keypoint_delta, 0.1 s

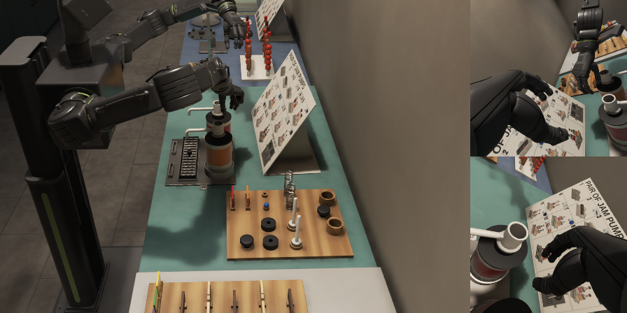R -25 758 1315, 0 100 1, 58 -1 82, 32, tips 13 17 105, 20 61 106, 5 62 105, -9 34 55, -18 33 50. L -13 622 1514, 0 92 -39, -51 34 79, 54, tips 13 -6 105, 20 -73 105, 6 -73 105, -8 -34 55, -18 -33 50. Base. Camera 957, 0 58 81, 100 1 0

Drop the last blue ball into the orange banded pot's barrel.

R533524447497499501504500496t500500500i500500500m500500500r500500500l500500500 L500500500498501504502498497t500500500i500500500m500500500r500500500l500500500 B500500500
